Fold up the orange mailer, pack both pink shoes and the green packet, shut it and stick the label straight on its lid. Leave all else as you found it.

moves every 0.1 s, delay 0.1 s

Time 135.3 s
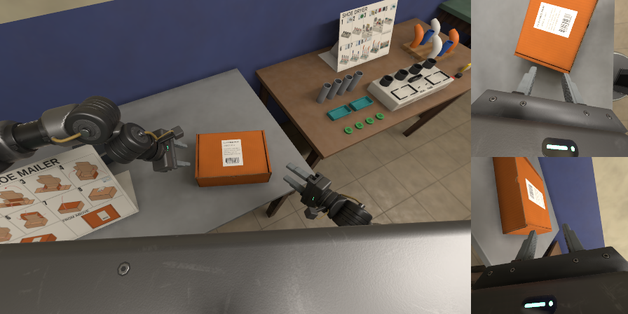C561 R539652322435521573498404526050e637607261 L457648333537586534520528406050e370587301

hold
hold
hold
hold
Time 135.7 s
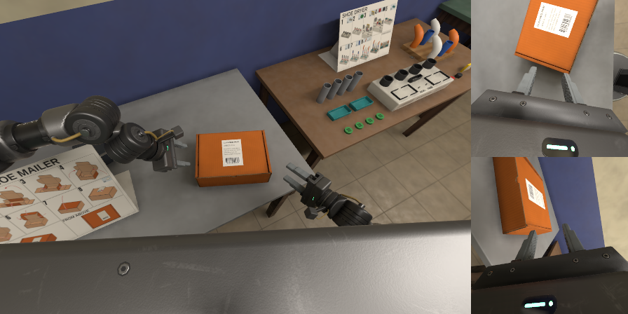C561 R539652322435521573498404526050e637607261 L457648334537586534520528406050e370587301

hold
hold
hold
hold
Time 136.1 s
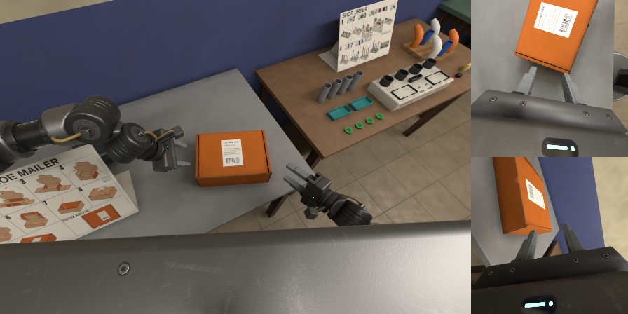C561 R539652322435521573498404526050e637607261 L457648334537586534520528406050e370587301

done
